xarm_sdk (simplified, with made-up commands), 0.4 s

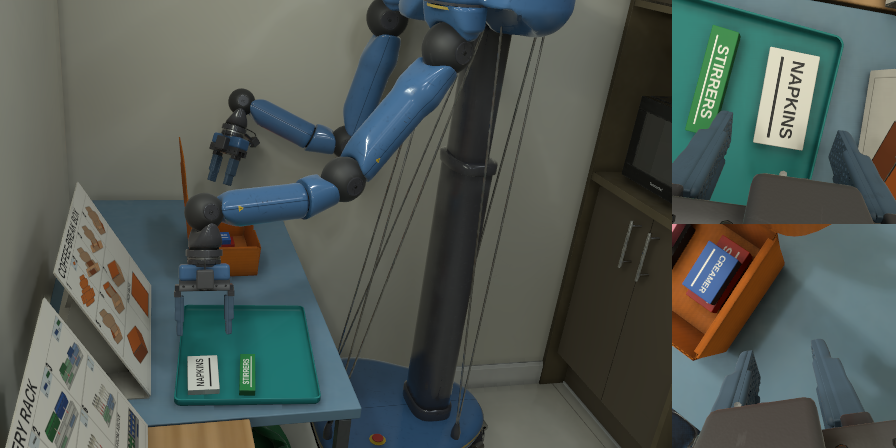R 516 -211 936, 28 34 -90, 71 -70 -5, 44. L 613 486 892, 1 41 -91, 100 -4 0, 81. Base. Camera 720 1686 1648, -26 -88 -40, -97 24 9
right.set_servo_cartesian([515.9, -210.7, 936.4, -177.0, -26.0, 44.0])
right.set_gripper_position(402)
left.set_servo_cartesian([613.1, 485.9, 891.6, -179.9, -24.2, 87.6])
left.set_gripper_position(734)
base.move(0.0, 0.0, 0.0)

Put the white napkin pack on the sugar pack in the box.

right.set_servo_cartesian([515.7, -211.3, 936.5, -177.0, -26.0, 44.0])
left.set_servo_cartesian([613.0, 501.5, 865.4, -180.4, -24.2, 87.5])
left.set_gripper_position(661)
base.move(0.0, 0.1, 0.0)
